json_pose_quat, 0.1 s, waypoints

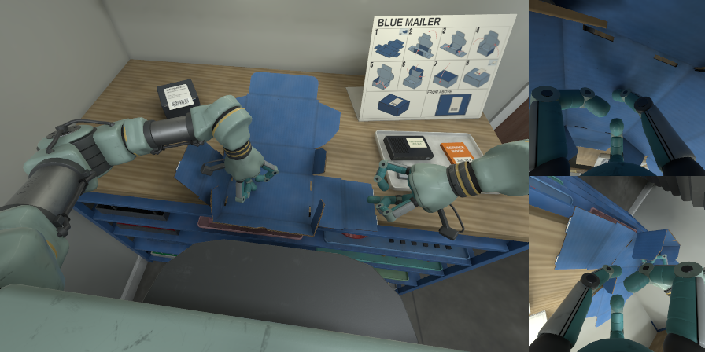R 389 -200 960, 11 64 -76, -7 77 64, 10, tips 0 0 146, 17 9 108, -17 10 108. L 437 82 877, 0 -18 -98, 66 74 -13, 10, tips 0 0 146, 16 -10 108, -17 -10 108. Base. Head 7 55. Camera 94 7 1430, 57 7 -82, 13 -99 0
{"right": {"position": [0.389, -0.200, 0.960], "rotation": [0.066, -0.014, 0.937, 0.342], "gripper": 0.010, "thumb": [0.000, 0.000, 0.146], "index": [0.017, 0.009, 0.108], "middle": [-0.017, 0.010, 0.108]}, "left": {"position": [0.437, 0.082, 0.877], "rotation": [0.031, 0.350, 0.932, -0.084], "gripper": 0.010, "thumb": [0.000, 0.000, 0.146], "index": [0.016, -0.010, 0.108], "middle": [-0.017, -0.010, 0.108]}, "base": [0.000, 0.000, 0.000], "head": [0.128, 0.959]}

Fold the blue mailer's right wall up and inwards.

{"right": {"position": [0.366, -0.263, 0.900], "rotation": [0.083, 0.018, 0.883, 0.461], "gripper": 0.011}, "left": {"position": [0.438, 0.083, 0.871], "rotation": [0.030, 0.349, 0.933, -0.080], "gripper": 0.020, "thumb": [0.000, 0.014, 0.153], "index": [0.016, -0.009, 0.109], "middle": [-0.016, -0.010, 0.108]}, "base": [0.001, 0.001, 0.000], "head": [0.130, 0.958]}
